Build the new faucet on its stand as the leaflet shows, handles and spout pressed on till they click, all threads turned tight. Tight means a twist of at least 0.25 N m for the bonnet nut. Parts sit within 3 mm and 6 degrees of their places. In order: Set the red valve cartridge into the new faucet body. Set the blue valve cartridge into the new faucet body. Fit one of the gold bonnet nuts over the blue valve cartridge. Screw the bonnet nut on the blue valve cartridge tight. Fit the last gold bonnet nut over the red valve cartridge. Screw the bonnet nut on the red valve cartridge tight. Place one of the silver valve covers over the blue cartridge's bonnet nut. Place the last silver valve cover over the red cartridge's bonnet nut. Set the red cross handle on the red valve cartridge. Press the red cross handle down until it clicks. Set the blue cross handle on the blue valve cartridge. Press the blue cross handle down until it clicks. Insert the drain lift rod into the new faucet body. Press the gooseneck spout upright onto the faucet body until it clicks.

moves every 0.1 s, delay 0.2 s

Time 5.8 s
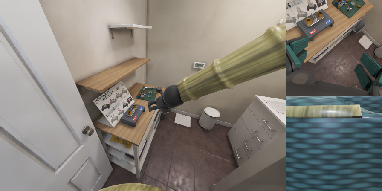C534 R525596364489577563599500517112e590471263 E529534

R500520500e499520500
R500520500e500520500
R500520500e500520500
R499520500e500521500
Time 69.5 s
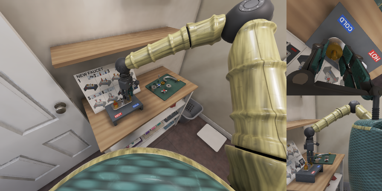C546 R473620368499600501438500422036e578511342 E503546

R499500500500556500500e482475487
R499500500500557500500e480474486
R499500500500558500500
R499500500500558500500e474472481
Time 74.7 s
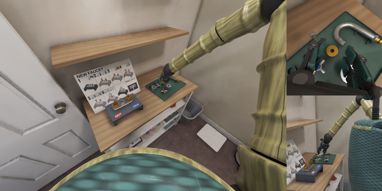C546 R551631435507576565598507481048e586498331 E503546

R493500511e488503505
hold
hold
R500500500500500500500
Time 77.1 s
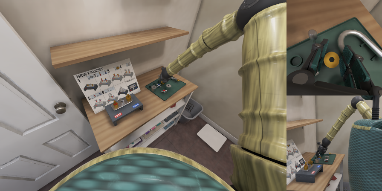C546 R548636441507574566599500489037e582502335 E503546

R480461482499495500500e480465475
R468472472499493499500e484471477
R462480467498491499500e488476480
R461484466498491500500e489478482
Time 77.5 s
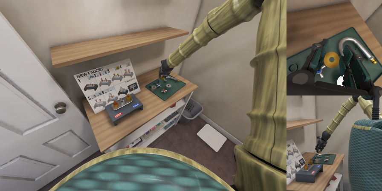C546 R542621435503575566600500495037e576490327 E503546

R460485465498490500500
R459486465499490500500
R459486465499490500500
R460487465499491501500
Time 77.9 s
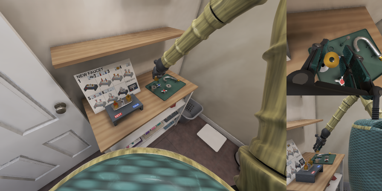C546 R523613418494576564599499510037e571479317 E503546

R460487465499490501500
R459488465499490500500
R459490464499490500500
R458490464499490500500
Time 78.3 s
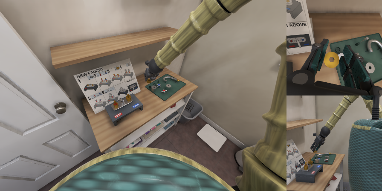C546 R506608403485577562597500524037e566473310 E503546

R459491464500490501500
R459493464500490501500e497495493
R459494464500490501500e496497495
R458495465500490501500
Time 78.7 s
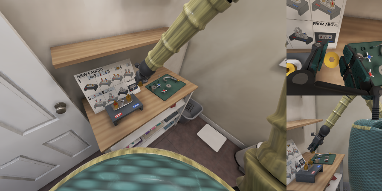C546 R489604387476577559593500537037e562469305 E503546

R458495464500490501500
R459496464500490501500
R459497464501490501500
R459498464501489501500
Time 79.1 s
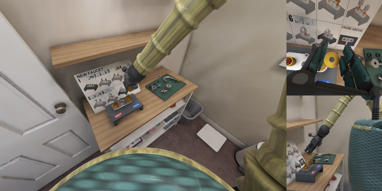C546 R473602374469577556587500549037e559467303 E503546

R460498465501490501500
R464500468501491501500
R475508478501494501500
R487514489500497501500
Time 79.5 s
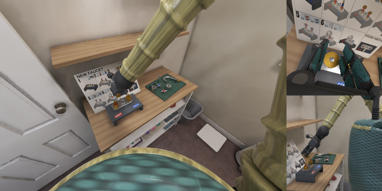C546 R454602357460575552578499562037e551467303 E503546

R496511497
R500504500
R500500499
hold
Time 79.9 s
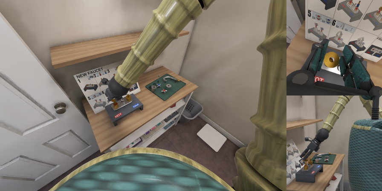C546 R451606354458575551577500564037e550471308 E503546

hold
R500503500
R500505499500500501500
R500506499
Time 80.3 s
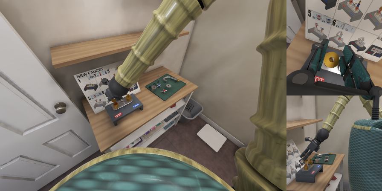C546 R451606354458575551577500564037e551472309 E503546

R500506500
R500508499
R500510499
R500513500
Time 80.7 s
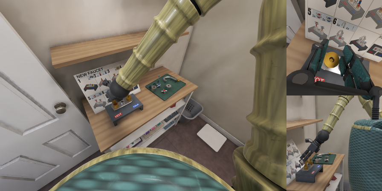C546 R451609354457575551577501564037e552474312 E503546

R500515500
R500513500
R500510499
R500505499
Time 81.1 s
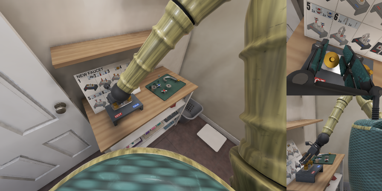C546 R451615354457575551577500564037e552480319 E503546

hold
hold
R499501499500500500515
hold
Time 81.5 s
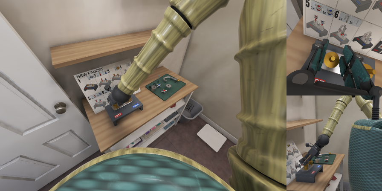C546 R451616354457575551577500564037e551481320 E503546

hold
hold
R500493500
R500483501
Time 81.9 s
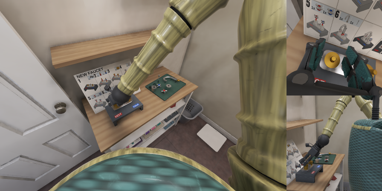C546 R451617353457575551577500564052e551481321 E503546

R500474500
R500469500
R500472500496508505500
R500482501487522514500
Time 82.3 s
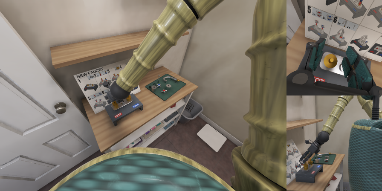C546 R451607353457574551577500564052e552473311 E503546

R500494501480533521500
R500501501478537525500
R500504500478539525500
R500504500478540525500e532540537
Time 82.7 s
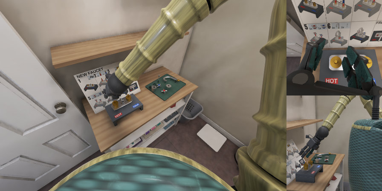C546 R451602353458576550591536523052e563478317 E503546

R499504500478540524500e526538532
R500504500477540522500e519534526
R500504499477541520500e513529521
R499504498476542519500e509526518
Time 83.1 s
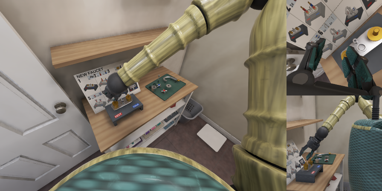C546 R451604354460578549566561456052e574494331 E503546

R499504499476542517500e506522515
R500504500475542515500e503519513
R501505499475543513500e500516511
R500504499475544510500e498514510
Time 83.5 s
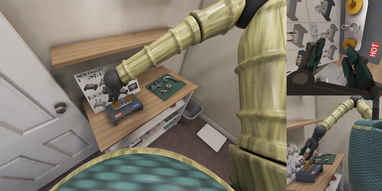C546 R451606353468585541507545411052e577504337 E503546

R500505499475544507500e493511508
R500504499476545504500e489507506
R501504499478546501500e484504505
R501504499480547498500e480500503
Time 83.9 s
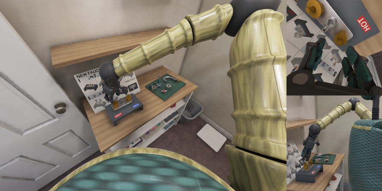C546 R451607353480595525443509418052e574509341 E503546

R501506499482547495500e476498502
R500510498484545493500e475499502
R500515498488535494500e478502503
R500519500494520496500e485506504
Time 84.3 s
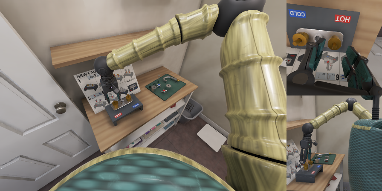C546 R452610352496600505404497473052e565509342 E503546

R501516500498508498500e492506504
R501508500
hold
R499500499
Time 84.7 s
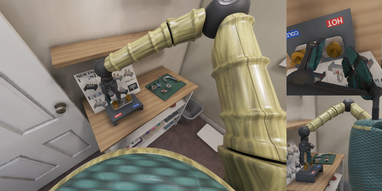C546 R452617352500600500400500492052e561510343 E503546

hold
hold
R500502501
R500504501501500501500
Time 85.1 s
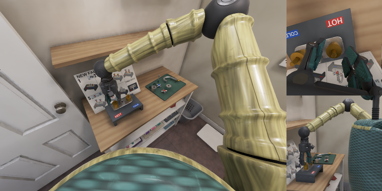C546 R452617352500600500400500491052e560510343 E503546

R500506501
R500506500
R500504500
hold
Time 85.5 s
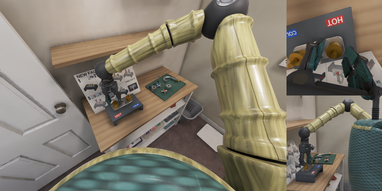C546 R452619353499600501400499491052e560511344 E503546

hold
R500500500500500500473
hold
hold
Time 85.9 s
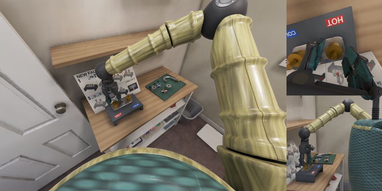C546 R452619353499600501400499491046e560511344 E503546

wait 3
R500501500
hold
hold
R500501500500522500500e496492496
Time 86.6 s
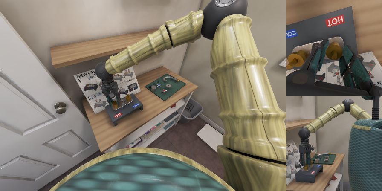C546 R452619353499600501400500492037e560511344 E503546

R500501500500544500500
R500501500500553500500e486475485
R500501500500554500500
R500501500500554500500e481474481
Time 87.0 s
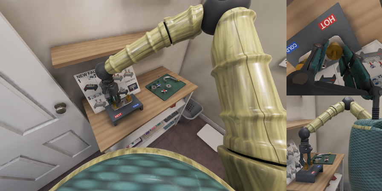C546 R452620353499600500409499542036e556505340 E503546

R500501500500554499500
R500501500500554499500e476473477
R500501500500552499500e476475477
R500501500500543499500
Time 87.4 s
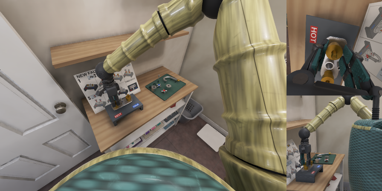C546 R452619353499600500467500594036e547493331 E503546

R501501499500535499500e467474471
R501501499500531499500e450466455
R501500499500524499500e449471456
R501500500500512499500
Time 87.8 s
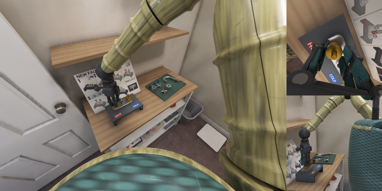C546 R452619352498600500523500597036e533481317 E503546

hold
R501500500
hold
R501500500500499499510
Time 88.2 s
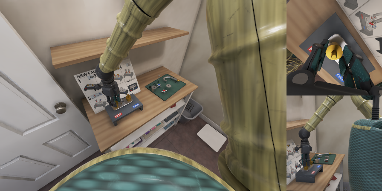C546 R452620353499600500534500594036e526478312 E503546

hold
hold
hold
R499500499500489500500
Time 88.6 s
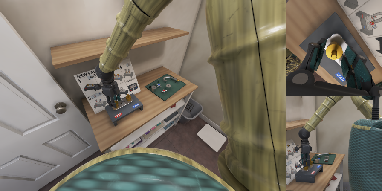C546 R452620353499600500534500594046e526478312 E503546

R499500499500466500500
R500500500500449500500e531517527
R500500501500443501500
R500500501499442501500e535525532
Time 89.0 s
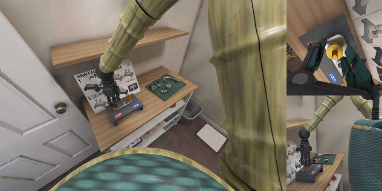C546 R452620352500600501491499600046e533481318 E503546

R499500500500442500500e532527531
R499501500500442500500e530529529
R500501500500442500500e528530526
R500500500500442500500e525530524
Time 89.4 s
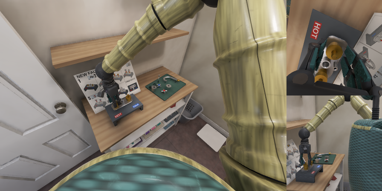C546 R452620353499600500418499557046e547493331 E503546

R500500499500442500500e522530522
R499500499500442500500e520529520
R499500500500443500500e517528518
R500500500500444500500e515527516
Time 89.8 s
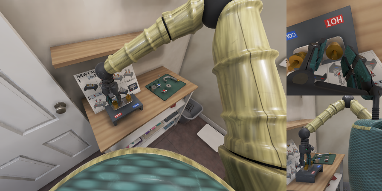C546 R452619353499600500403499474046e557505341 E503546

R500500500500445500500e514526514
R500500499500445500500e512526513
R499500499500446500500
R499500500500447500500e509523510
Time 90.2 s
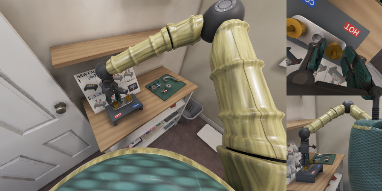C546 R452619353499600500445500416046e562514346 E503546

R500500500500447500500
R500500500500447500500e508522509
R500500499500447500500e507522509
R500501500500447500500e506522508
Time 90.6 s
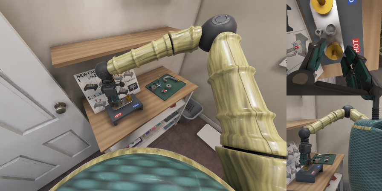C546 R452619353499600500522500402046e566524350 E503546

R500500500500447500500
R499500500500447500500e504519506
R499499499500447500500
R500501500500447500500e504518505
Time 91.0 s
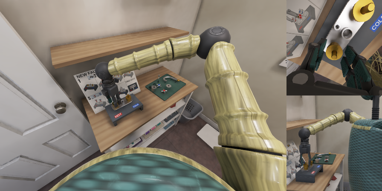C546 R452619353499600500590501456046e569535354 E503546

R500500500500447500500e504518505
R500500499500447500500e503516504
R499499500500447500500e503515504
R500500499500447500500
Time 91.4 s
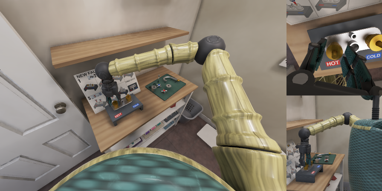C546 R452619353499600500597501523046e570540355 E503546

R500500500500449500500e502513503
R500501500500465500500
hold
R499499500500497500500
